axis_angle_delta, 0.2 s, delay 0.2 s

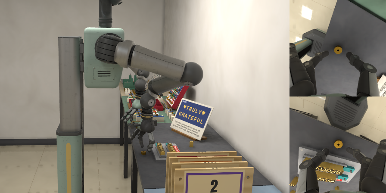R 253 -49 41, -1 4 -100, -44 90 5, 45, tips 0 -32 145, 23 102 129, 0 31 147, -23 101 130. L 259 413 43, -6 -2 -100, 94 34 -6, 46, tips 0 32 145, 23 -102 129, 0 -31 147, -23 -102 130. Base. Camera 52 -1687 611, 11 98 -19, 99 -11 2

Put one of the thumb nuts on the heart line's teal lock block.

right position: -1.0 0.0 -0.4; rotation: -0.12 0.12 -0.99 0.5; gripper: 4.6; thumb: 0.0 0.0 0.0; index: 0.0 0.0 0.0; middle: 0.0 0.1 0.0; ring: 0.0 0.2 -0.1
left position: 0.0 0.0 0.0; gripper: 4.6; thumb: 0.0 0.0 0.0; index: 0.0 0.0 0.0; middle: 0.0 0.0 0.0; ring: 0.0 0.0 0.0
base: 0.0 0.0 0.0
